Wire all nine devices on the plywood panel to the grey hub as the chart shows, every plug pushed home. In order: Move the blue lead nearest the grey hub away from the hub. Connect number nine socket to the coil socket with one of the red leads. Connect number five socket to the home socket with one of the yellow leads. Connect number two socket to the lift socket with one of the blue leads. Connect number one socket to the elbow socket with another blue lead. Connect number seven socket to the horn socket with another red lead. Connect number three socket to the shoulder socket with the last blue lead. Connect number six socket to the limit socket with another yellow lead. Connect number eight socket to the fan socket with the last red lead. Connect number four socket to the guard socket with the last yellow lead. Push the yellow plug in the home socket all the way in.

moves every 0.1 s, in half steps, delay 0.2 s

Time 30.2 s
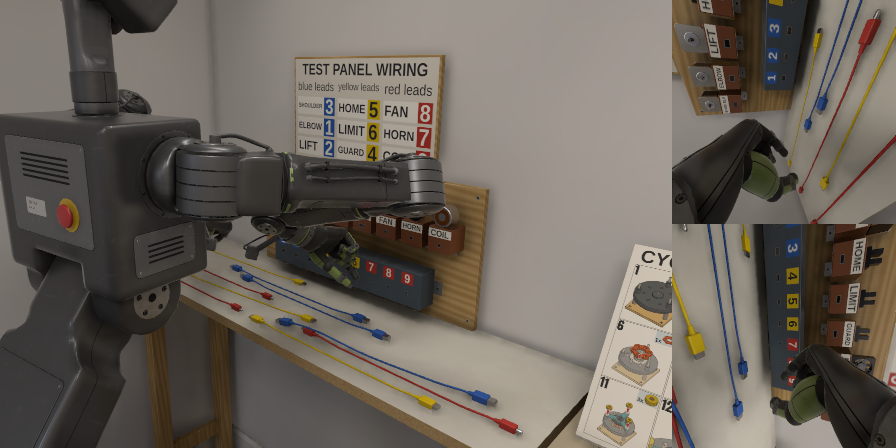C515 R509600512567571477533500594016t515525624i515569625m506543574r490540566l478539560e531542463 L421601569452570553426500432016t515475624i515432625m507456574r490459566l478461559e378523569

hold
hold
R468506521500508500500 L476506530500498500500
R437512547500516500500e446506597 L451512564e417506507
R424514555499518498500e427484615 L442516577499496498500e390528505
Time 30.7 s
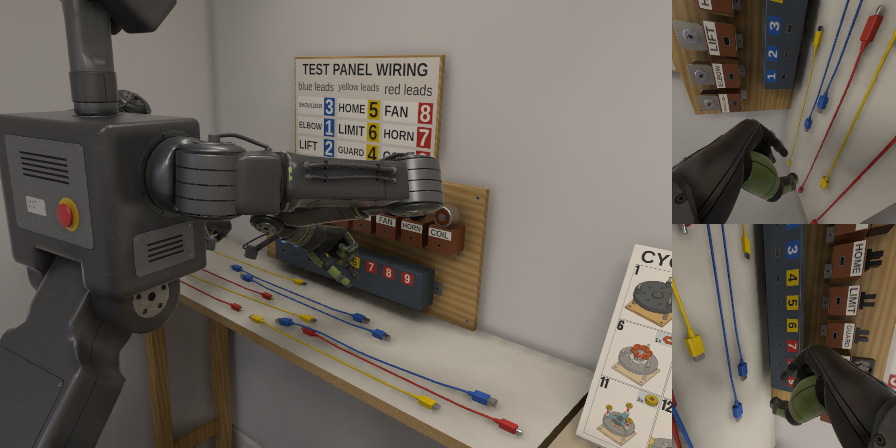C515 R509600512567571477533500594016t515525624i515569625m506543574r490540566l478539560e531542463 L420601569452570552427500432016t515475624i515432625m507456574r490459566l478461559e378523569

R424512555499516498500e421474605 L440516575e385546496
R426514551500516500500e413474593 L442514571502498499500e388550487
R430512548500518500500e407476582 L447512570502498499500e397550482
R433512548500518500500e408488568 L447512570500496500500e417532475
R433514551503518500500e417524551 L447512570501496502500
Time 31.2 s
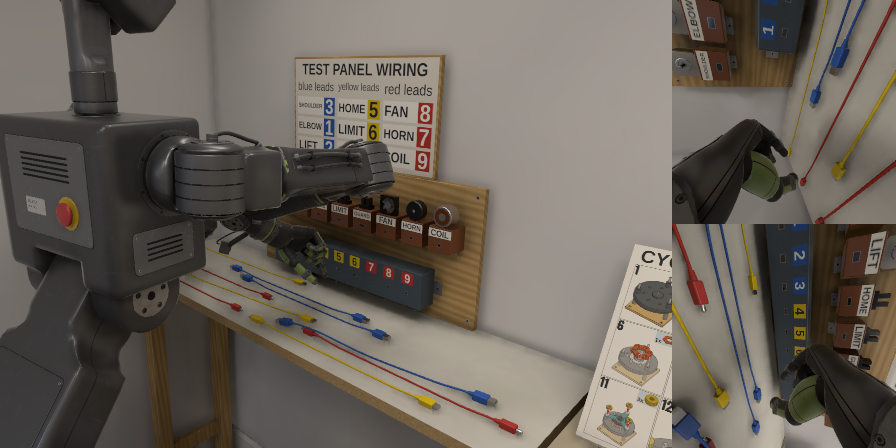C515 R490605526562570466548500588016t515525624i515569625m506543574r490540566l478539560e512539490 L406606588450571551429500430016t515475624i515432625m507456574r490459566l478461559e350531569

R431514552503516500500e424546537 L448512572
R432516549500516500500e419538534 L449512571502498499500e454510476
R436514545500516500500e415526529 L451512564500496497500e458518480
R444510539501514502500e424518521 L457510554
R464504525501508502500 L473504536
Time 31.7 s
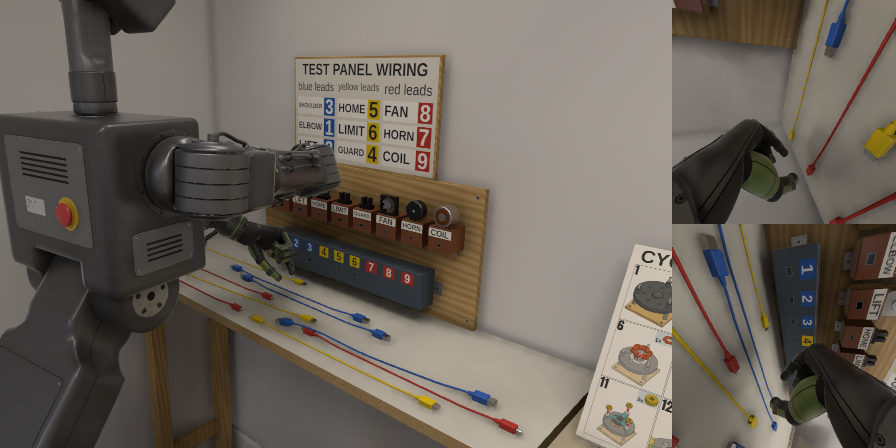C515 R471609540556570456562500578016t515525624i515569625m506543574r490540566l478539560e488545504 L391610609448570549431500428016t515475624i515432625m507456574r490459566l478461559e333536563

R481504511501504502500 L487500519
L497498505
hold
L500496497501498502500
hold
